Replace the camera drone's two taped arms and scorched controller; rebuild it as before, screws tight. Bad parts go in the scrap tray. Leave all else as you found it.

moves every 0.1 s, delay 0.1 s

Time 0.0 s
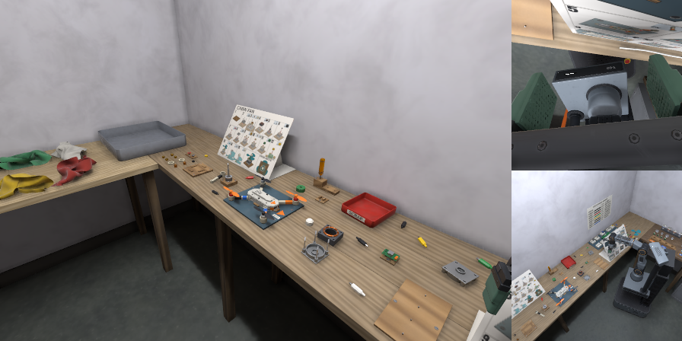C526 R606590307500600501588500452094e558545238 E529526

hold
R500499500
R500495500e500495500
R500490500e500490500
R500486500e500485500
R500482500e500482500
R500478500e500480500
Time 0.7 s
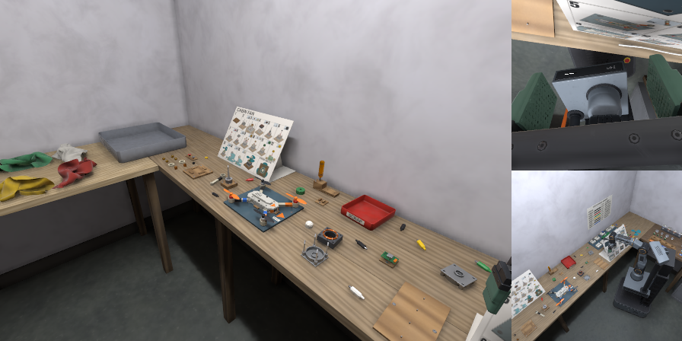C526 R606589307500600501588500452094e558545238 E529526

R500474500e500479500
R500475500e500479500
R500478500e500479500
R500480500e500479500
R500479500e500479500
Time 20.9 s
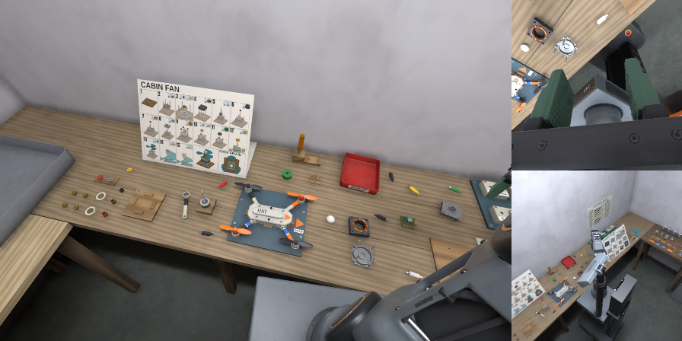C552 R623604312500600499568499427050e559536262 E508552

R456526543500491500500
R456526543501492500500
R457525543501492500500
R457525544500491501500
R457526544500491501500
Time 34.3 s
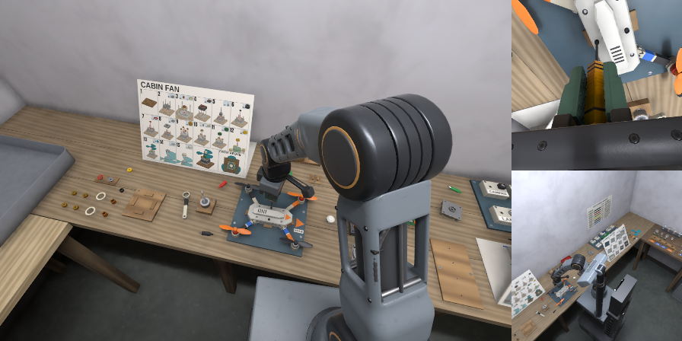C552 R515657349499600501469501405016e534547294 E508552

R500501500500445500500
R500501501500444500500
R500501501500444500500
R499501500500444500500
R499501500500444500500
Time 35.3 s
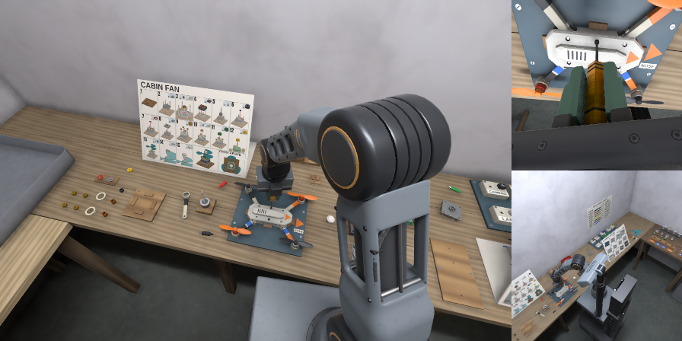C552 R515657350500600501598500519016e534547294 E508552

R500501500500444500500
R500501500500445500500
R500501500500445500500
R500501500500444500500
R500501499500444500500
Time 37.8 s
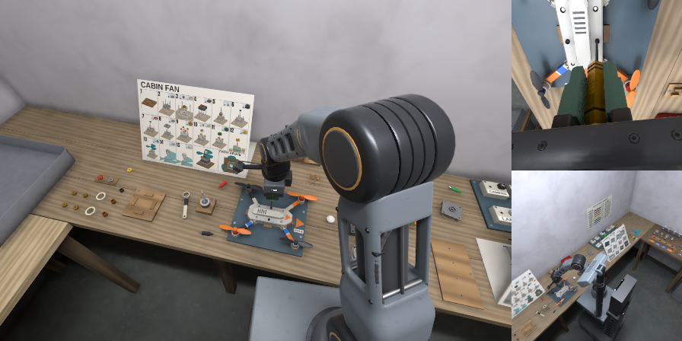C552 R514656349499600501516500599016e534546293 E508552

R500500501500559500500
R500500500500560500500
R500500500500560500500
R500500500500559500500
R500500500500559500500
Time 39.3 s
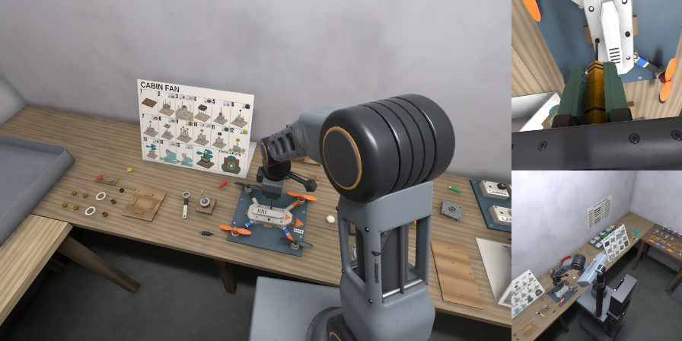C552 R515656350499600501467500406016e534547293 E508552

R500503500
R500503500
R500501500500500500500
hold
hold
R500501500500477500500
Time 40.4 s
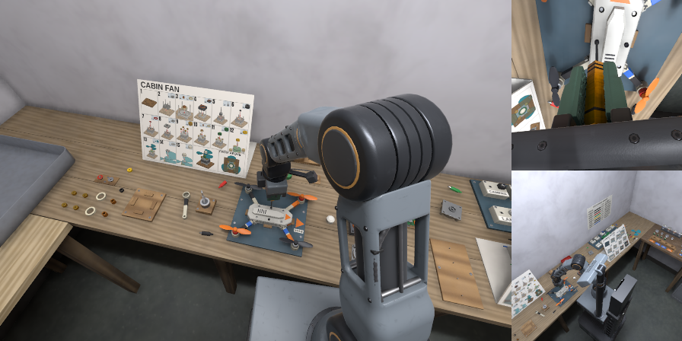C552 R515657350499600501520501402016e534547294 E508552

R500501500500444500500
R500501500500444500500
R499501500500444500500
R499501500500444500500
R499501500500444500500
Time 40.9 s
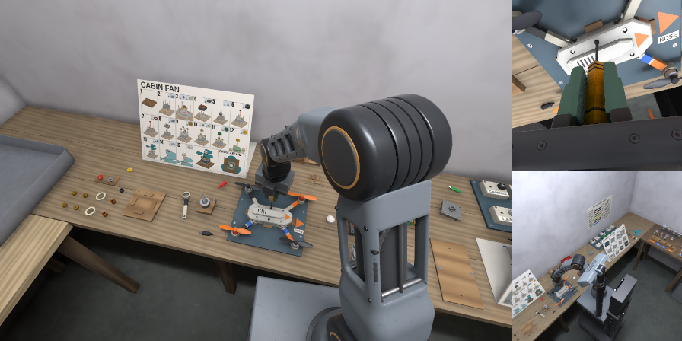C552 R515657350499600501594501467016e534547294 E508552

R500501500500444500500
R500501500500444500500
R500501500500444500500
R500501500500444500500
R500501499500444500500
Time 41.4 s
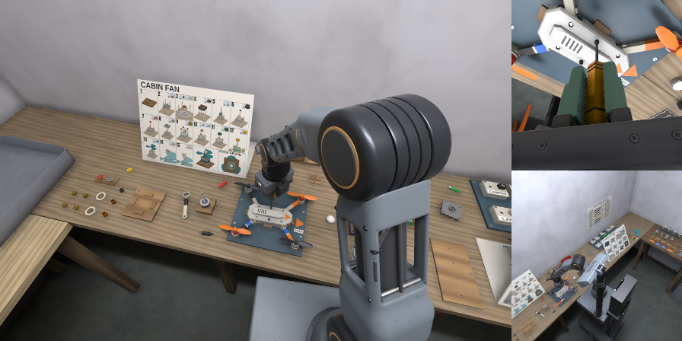C552 R514657350499600501576500565016e534547294 E508552

R500501499500444500500
R500501499500444500500
R500501499500444500500
R500501499500444500500
R501501499500444500500
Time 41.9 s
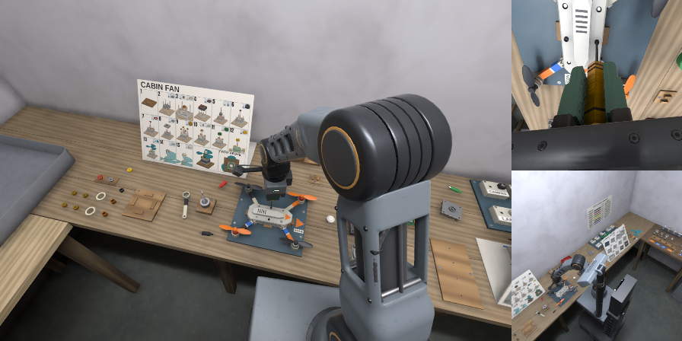C552 R514657349499600501483499599016e534547294 E508552

R501501500500444500500
R501501500500444500500
R501501500500444500500
R501501500500444500500
R501500500500449500500
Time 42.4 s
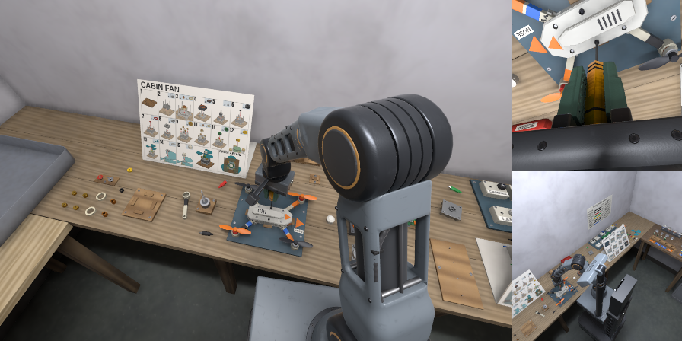C552 R515657349499600501406499535016e534547294 E508552

R500498500500472500500
R500496500500500500500
R500496500500529500500
R500498500500549500500
R500500500500558499500
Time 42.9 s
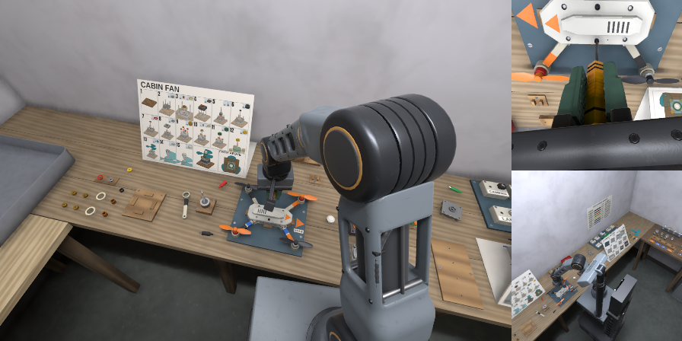C552 R515656349499600500400499509016e534546293 E508552

R499500500500559499500
R499500500500559500500
R500500500500559500500
R500500500500560500500
R500500500500560500500
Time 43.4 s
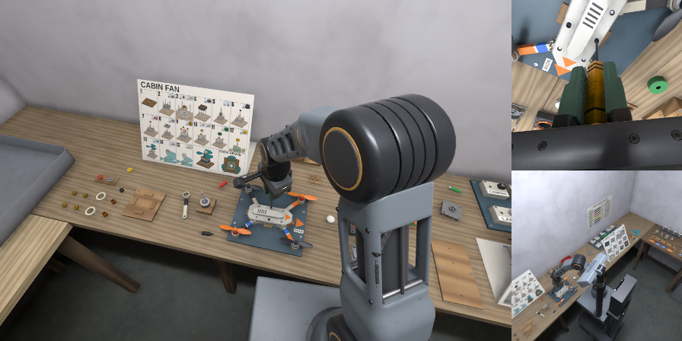C552 R515656349499600501462499592016e534546293 E508552

R500500500500559500500
R500499501500559500500
R500499501500559501500
R500500500500559501500
R500500500499560500500
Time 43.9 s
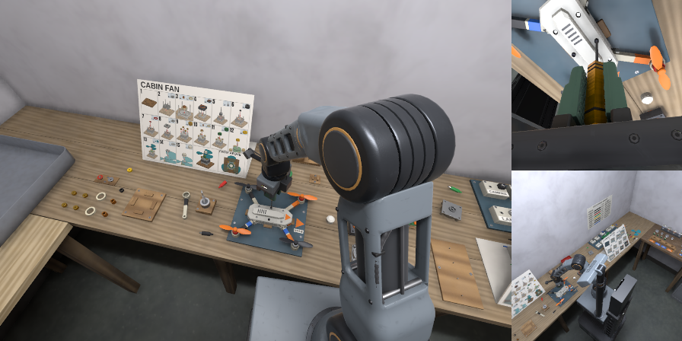C552 R514656350500600501565499576016e534546293 E508552

R500500500499560500500
R500500501500559500500
R501500500500559500500
R501500500500560500500
R500500500500560500500
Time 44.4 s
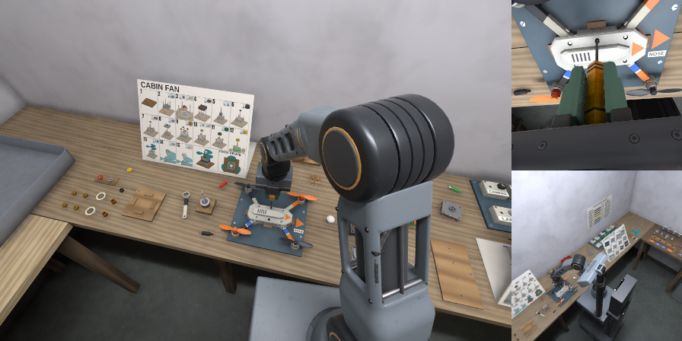C552 R515656350500600501597501475016e534547293 E508552

R500499500500559500500
R500499500500559500500
R501500500500559500500
R501500500500559500500
R500500499500560500500
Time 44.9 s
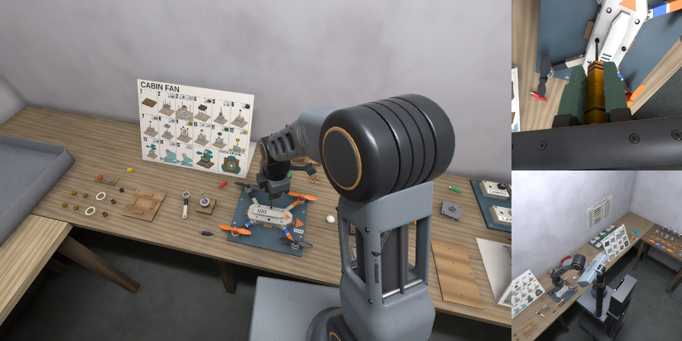C552 R515656350500600501521501402016e534546293 E508552

R500501499500556500500
R500502500500535500500
R500504500
R500503500500502500500
hold
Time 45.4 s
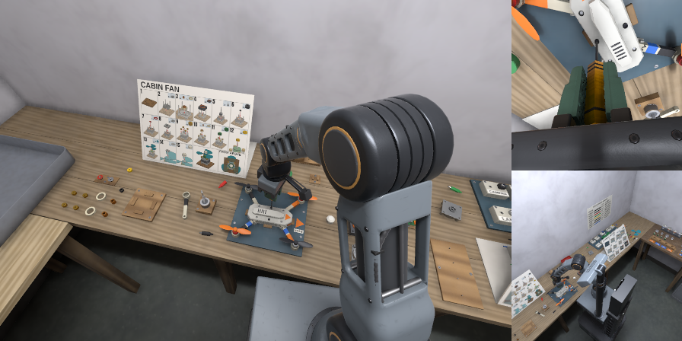C552 R515657350499600501448500414016e534547293 E508552

hold
R500500500500477500500
R500500500500454500500
R500500500500445500500
R500500500500444500500
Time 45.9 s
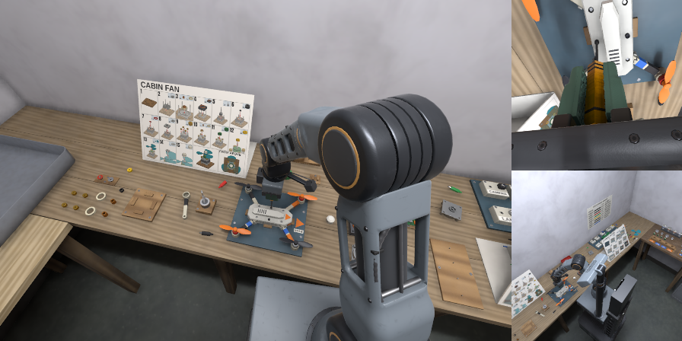C552 R515657350499600501489501401016e534547294 E508552

R500500500500444500500
R500500500500444500500
R500500500500444500500
R500500500500445500500
R499500500500445500500
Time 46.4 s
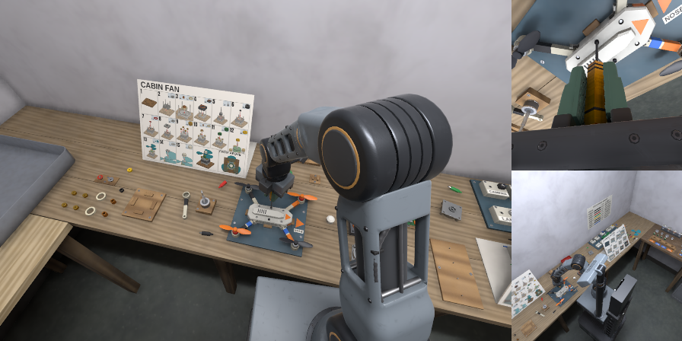C552 R515657350499600501580501440016e534547293 E508552

R499500500500445500500
R500500500500444500500
R500500500500444500500
R500500500500444500500
R500500499500445499500
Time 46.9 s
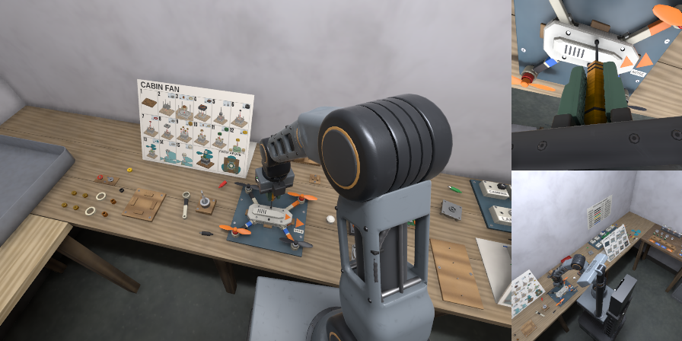C552 R514657350499600501592501538016e534547294 E508552

R500500499500445500500
R500500499500444500500
R500500500500444500500
R500500499500444500500
R501500499500444500500
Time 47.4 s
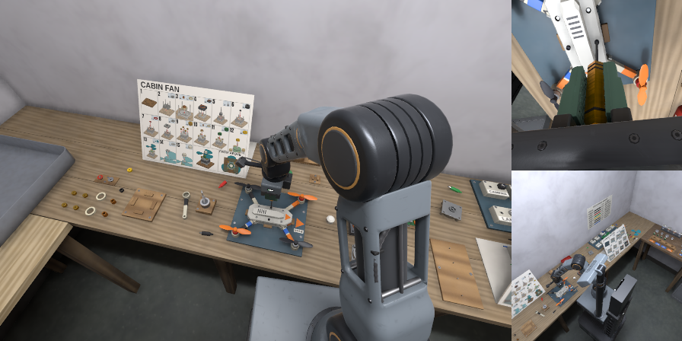C552 R514657349499600501514499599016e534547293 E508552

R501500499500445500500
R501500500500445500500
R500500500500444500500
R500500500500444500500
R500500500500444500500
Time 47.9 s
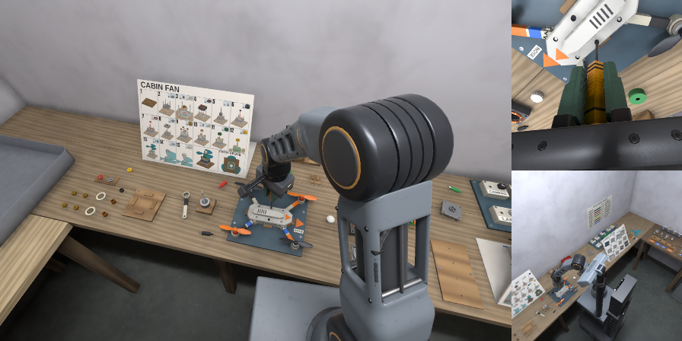C552 R515657349499600501422499562016e534547293 E508552

R501500500500444500500
R501500500500449500500
R500498500500472500500
R500496500500500500500
R500496500500527500500
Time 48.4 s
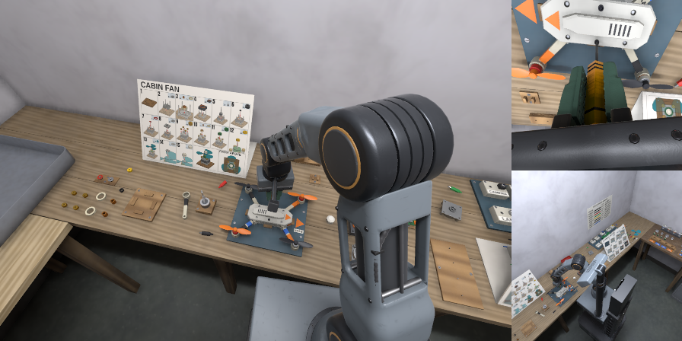C552 R515656349499600500400499492016e534547293 E508552

R500498500500545500500
R500499500500552500500
R499500500500553500500
R499500500500554500500
R500500500500554499500
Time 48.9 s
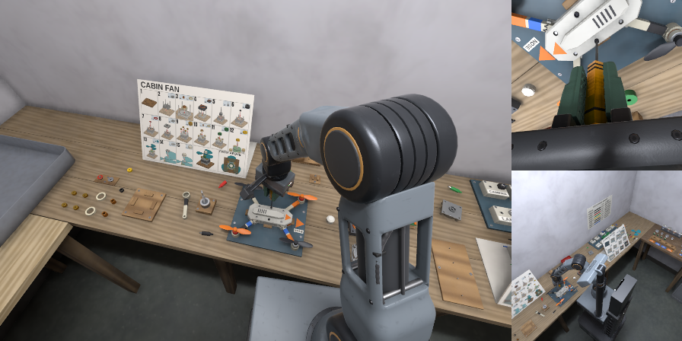C552 R515656349499600501428499569016e534546293 E508552

R500500500500554500500
R500500500500554500500
R500500500499554500500
R500500501499554500500
R500499501500554500500
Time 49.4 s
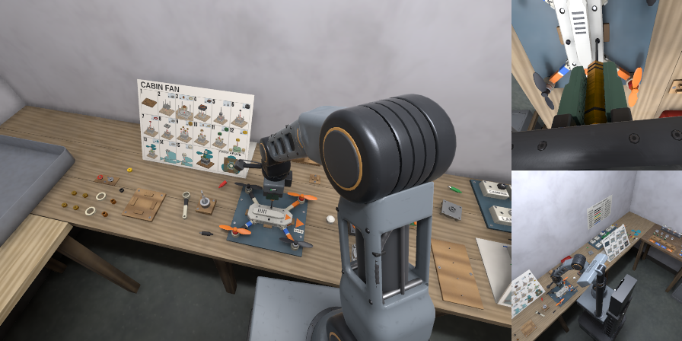C552 R514656349499600500520500598016e534546293 E508552

R500499500500554500500
R500500500500553500500
R500500500500554500500
R500500501500554500500
R500501500500550500500
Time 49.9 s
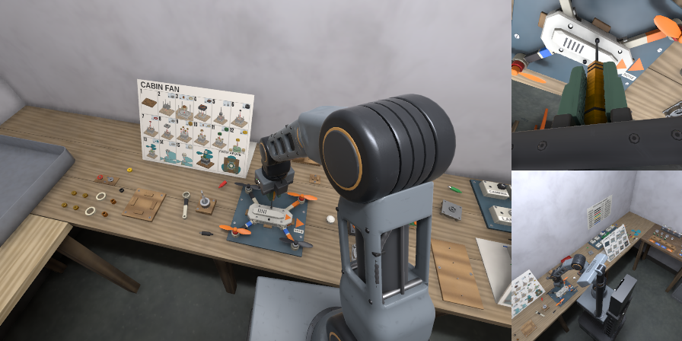C552 R515656349500600501594500535016e534546293 E508552

R500503500500532500500
R500503500
R500502500
hold
hold
R500500500500479500500
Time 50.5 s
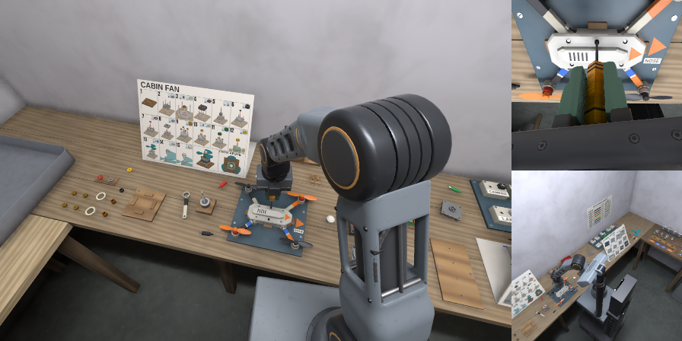C552 R514657350500600501600500498016e534547294 E508552

R500500500500457500500
R500500500500448500500
R500500499500448500500
R500500499500447500500
R500500499500447500500
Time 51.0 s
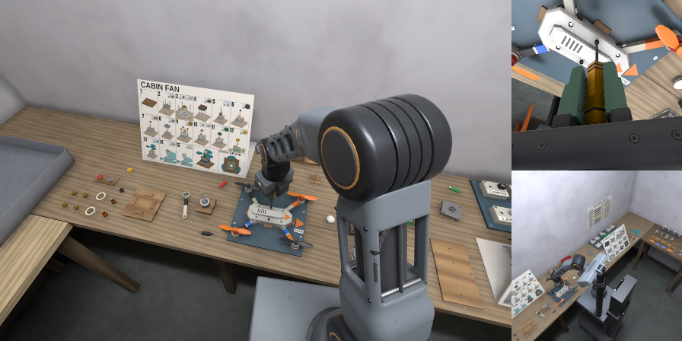C552 R514657350499600501578500563016e534547293 E508552

R500500500500448500500
R501500500500448500500
R501500499500448500500
R500500499500447500500
R500500499500447500500
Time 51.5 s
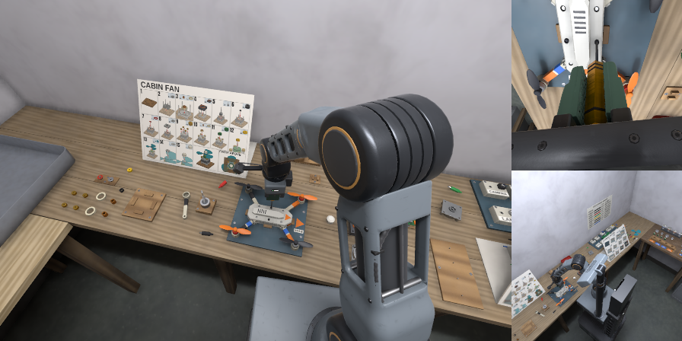C552 R515657349499600501491499600016e534547293 E508552

R500500500500448500500
R501500500500448500500
R501500500500452500500
R500498500
R500496500500501500500
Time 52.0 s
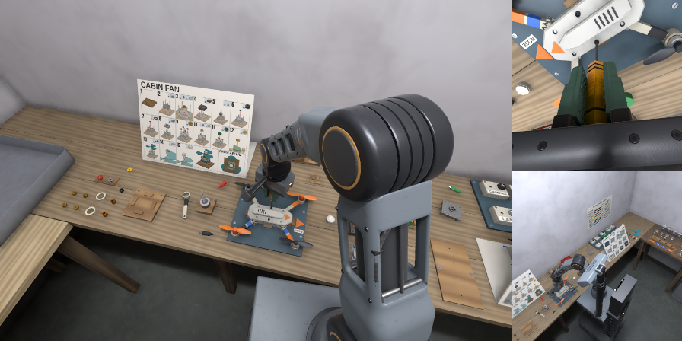C552 R515657349499600501414499550016e534547293 E508552

R500496500500528500500
R500498500500547500500
R500499500500555500500
R499500500500557500500
R499500500500557500500
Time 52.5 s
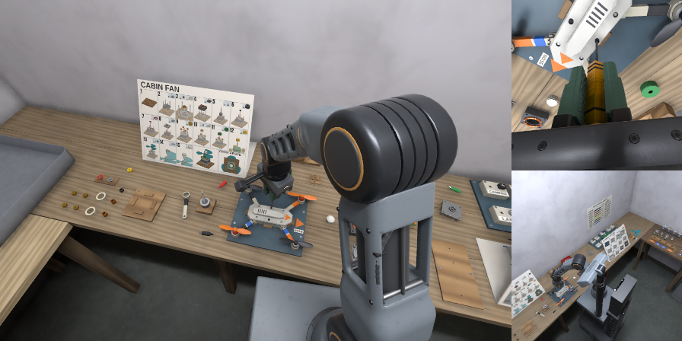C552 R515656349499600501451499587016e534546293 E508552

R500500501499557500500
R500500501499557500500
R500500500500557500500
R500500500500557500500
R500499500500557500500
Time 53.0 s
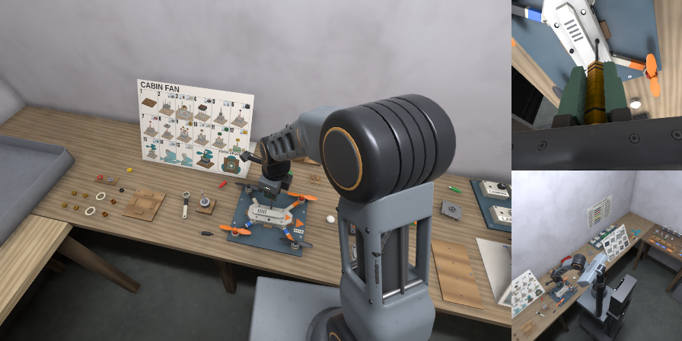C552 R514656349499600501553500585016e534546293 E508552

R501500501500557500500
R500500501500557500500
R500500500499558500500
R500499500499557500500
R501499500500557500500
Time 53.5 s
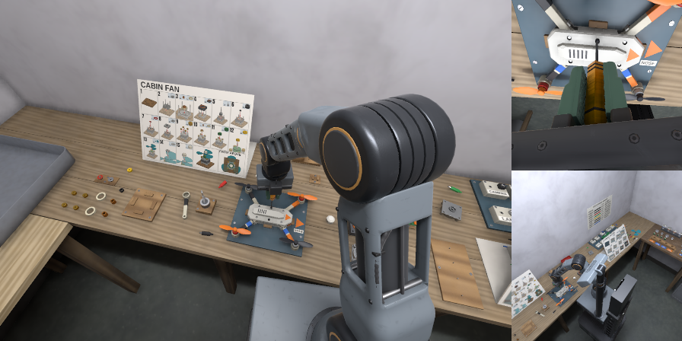C552 R514656350500600501600500495016e534546293 E508552

R501500500500557500500
R501500500500558500500
R500500500500557500500
R500500499500557500500
R500501499500553500500
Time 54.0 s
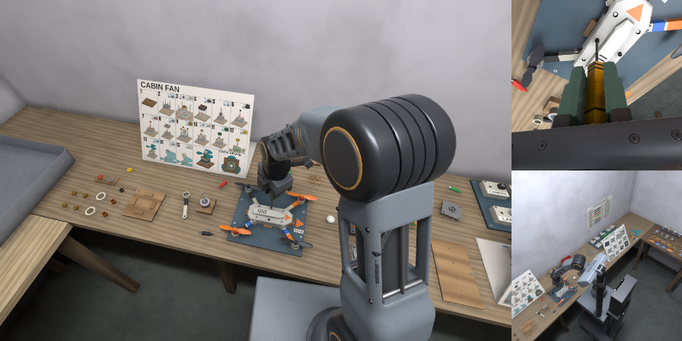C552 R515656350499600500544501410016e534546293 E508552

R500502500500534500500
R500504500
R500503500500502500500
R500501500
hold
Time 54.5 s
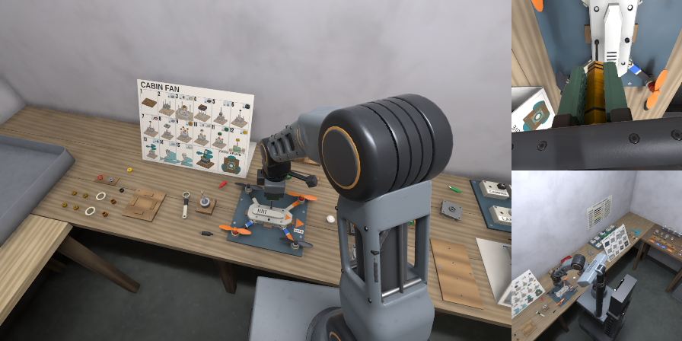C552 R515657349499600501494500400016e534547294 E508552

hold
R500500500500476500500
R500500500500452500500
R500500500500443500500
R500500500500443500500
R499500500500443500500
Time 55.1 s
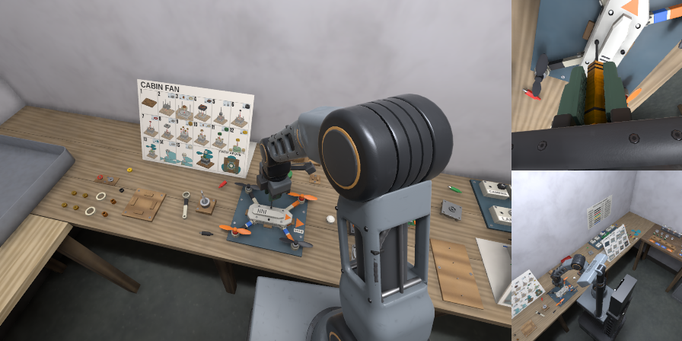C552 R515657350499600501548501412016e534547293 E508552

R499500500500443500500
R500500500500443500500
R500500500500443500500
R500500500500443500500
R500500500500443500500
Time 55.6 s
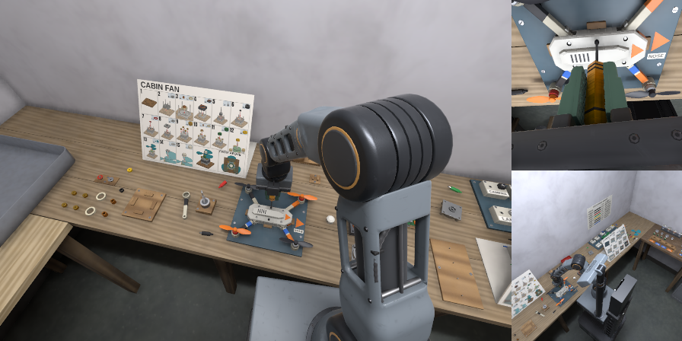C552 R515657350499600501600501499016e534547293 E508552

R500500500500443500500
R500500500500443500500
R500500500500443500500
R500500500500443500500
R500500499501442500500
